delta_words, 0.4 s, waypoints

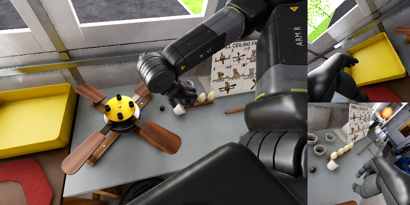R 91 398 303, 0 100 0, 88 0 47, 7, tips 15 31 124, 16 63 125, 7 43 74, -10 40 66, -21 39 59. L -521 317 160, 0 100 0, 47 0 -88, 96, tips 15 12 123, 21 -106 124, 4 -106 125, -13 -107 122, -28 -104 102. Base. Head -28 52. Camera 642, 0 79 61, 100 0 0

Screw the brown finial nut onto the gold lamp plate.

R left 21 down 93 away 73 ccw 24 open 19t500487500i499512500m500500500r500500500l500500499 L right 0 B500500500 E501500
